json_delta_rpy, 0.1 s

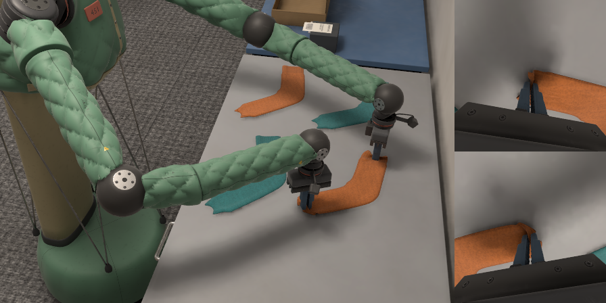R 842 -236 794, 0 -1 -100, -86 -51 0, 6. L 1011 37 794, 0 1 -100, -6 -100 -1, 4. Base. Camera 961 -1402 1919, -22 74 -63, 96 28 -1

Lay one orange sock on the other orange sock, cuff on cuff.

{"right": {"position": {"x": 0.6, "y": 0.3, "z": -0.1}, "rotation": {"roll": -0.2, "pitch": 0.1, "yaw": 0.1}, "grip": 0.01}, "left": {"grip": 0.05}}
